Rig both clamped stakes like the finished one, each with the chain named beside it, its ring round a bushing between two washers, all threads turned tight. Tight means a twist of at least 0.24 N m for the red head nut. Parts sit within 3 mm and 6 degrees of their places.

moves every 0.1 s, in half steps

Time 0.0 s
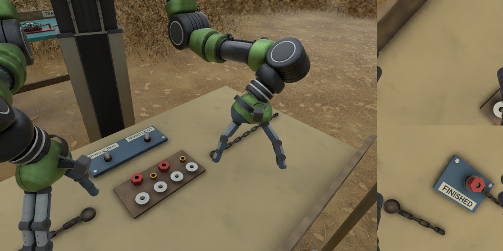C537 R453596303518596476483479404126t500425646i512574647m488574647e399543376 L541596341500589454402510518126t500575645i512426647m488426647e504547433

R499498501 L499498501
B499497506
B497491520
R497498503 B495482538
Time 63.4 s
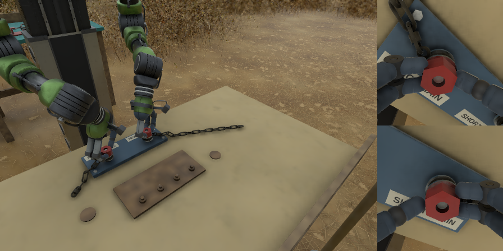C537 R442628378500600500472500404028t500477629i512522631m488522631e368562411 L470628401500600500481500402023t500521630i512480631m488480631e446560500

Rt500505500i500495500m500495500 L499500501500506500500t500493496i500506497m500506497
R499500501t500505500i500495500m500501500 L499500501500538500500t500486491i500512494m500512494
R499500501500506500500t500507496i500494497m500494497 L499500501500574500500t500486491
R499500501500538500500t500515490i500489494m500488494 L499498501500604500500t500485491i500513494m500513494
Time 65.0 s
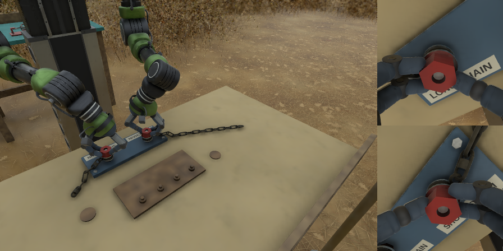C537 R442628376499600499400499508020t500483627i512517631m488522631e351560421 L469628403501600501400501500019t500518627i512479630m488484630e452562481

hold
R499498510500494497500t500509495i500493496m500490496 L500496492499494501500t500491495i500511496m500506497
R500496511500490497500t500499500i500499500m500499500 L500496492497490500500t500501500i500501500m500501500
R499494510501490499500t500499500i500501500m500501500 L500494492497490500500t500501500i500499500m500499500
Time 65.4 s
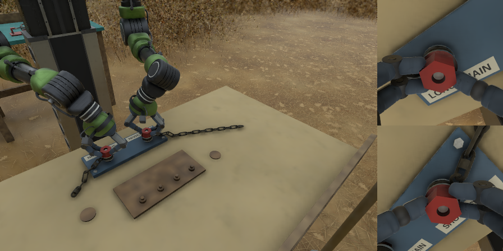C537 R442628376500600499400500504022t500481628i512517631m488522631e351560421 L469628403501600501400501496021t500519628i512479631m488483630e452562481

R499492510t500498500i500503500m500503500 L500492492t500502500i500497500m500497500
R499488510t500497499i500504499m500504500 L500486492t500503500i500496500m500496500
R497482509t500492500i500511499m500508500 L501480493t500508500i500492499m500489499
R499470504t500481507i500520505m500515508 L500468497t500519508i500485508m500479506
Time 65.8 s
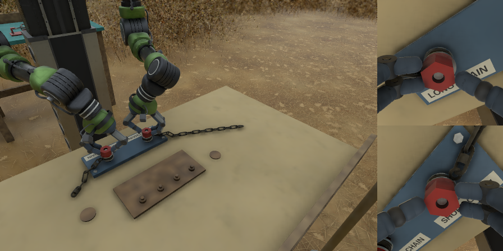C537 R442626377500600500400500503034t500475628i512525631m488528632e351560421 L469626402500600500400500495034t500525628i512473631m488476631e452562481

R497458500t500482510i500519508m500512508 L501458501t500518510i500488508m500481508
R496444496496498499500t500489508i500511507 L504442504497498500500t500511508m500489507
R493436493493494499500i500502502m500502501 L509436508494496500500t500503503
R490442490484488496500i500499501 L514442511483494497500m500501501
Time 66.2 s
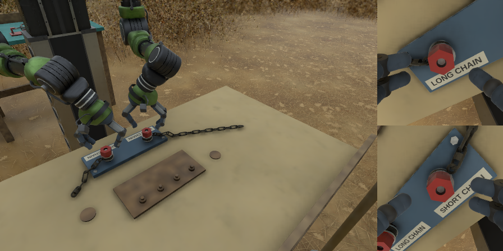C537 R441617376501600498400501501061t500461637i512539638m488538639e350560422 L471616402500600497400500493061t500539638i512462639m488461639e452562482

R489456489476480493500 L519454515472492495500
R486466486467476490500i500499500 L524462518462490493500
R483470483465474490500 L527464521459490493500
R480470480465474490500 L530464521457490492500
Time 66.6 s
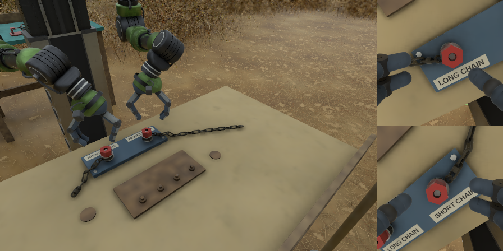C537 R439611373507598481401504487060t500461638i512538639m488538638e344558425 L475610404504597477401501488060t500539638i512462639m488462639e446561491

R480470480465472490500 L530466521457490492500
R480470478465472490500 L530466521457488492500
R480470478463474489500 L530466521456488493500
R480472478465474490500 L531464519457488492500
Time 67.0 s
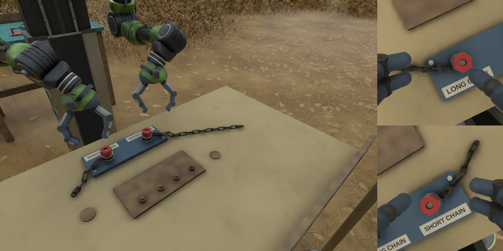C537 R436606369517591463405506470060t500461638i512538638m488538638e338555430 L480604407510588454402501481060t500539638i512462639m488462639e437559500

R480472480465474490500 L531466519457488492500
R481470479465474490500 L530468518460490492500
R481470479465474490500 L526472517465490493500
R480472478465474490500 L517480511476494496500
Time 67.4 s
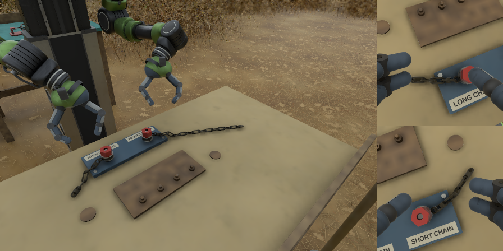C537 R433601365529581449411503455060t500461638i512538638m488538638e333552436 L485598409517575436403500475060t500539638i512462639m488462639e427556503

R484474479467476490500
R489482486477484495500 L504496501496498499500
hold
hold
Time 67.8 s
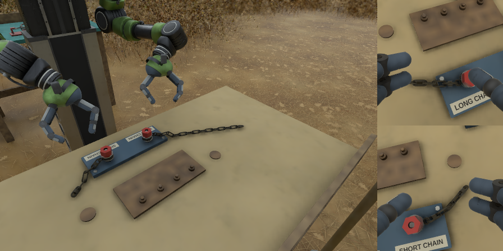C537 R432598363536573442415500447060t500461638i512538638m488538638e332550442 L486598410518573434403500474060t500539638i512462639m488462639e425556503

hold
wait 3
R500502500 L500502500
hold
hold
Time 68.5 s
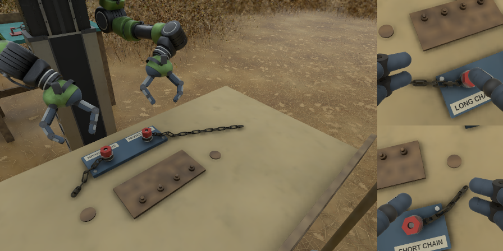C537 R432598363536573442415500447060t500461638i512538638m488538638e332550442 L486598410518573434404500474060t500539638i512462639m488462639e425556503

hold
hold
R500500500
L499500501
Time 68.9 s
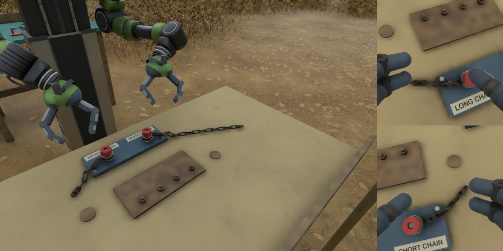C537 R432598362536573442415500447060t500461638i512538638m488538638e332550442 L486598410518573434404500474060t500539638i512462639m488462639e425556503

hold
hold
hold
hold
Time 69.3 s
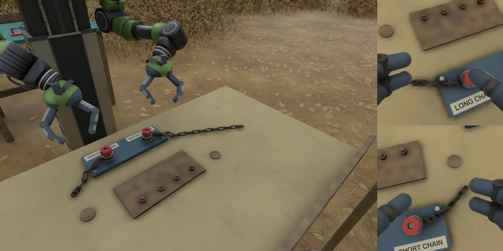C537 R432598362536573442415500447060t500461638i512538638m488538638e332550442 L486598410518573434404500474060t500539638i512462639m488462639e425556503

done
